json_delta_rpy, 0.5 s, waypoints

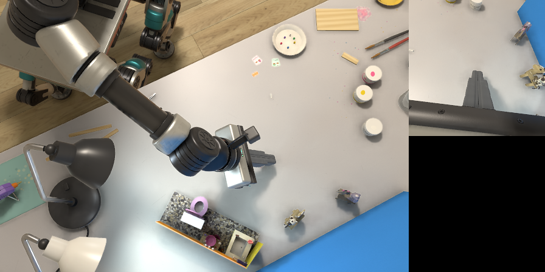R 329 723 39, -27 59 -76, 86 50 9, 0. Camera 509 616 907, -21 -7 -98, -32 95 0

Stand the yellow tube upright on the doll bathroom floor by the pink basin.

{"arm": {"position": {"x": -0.2, "y": -0.9, "z": 33.9}}}
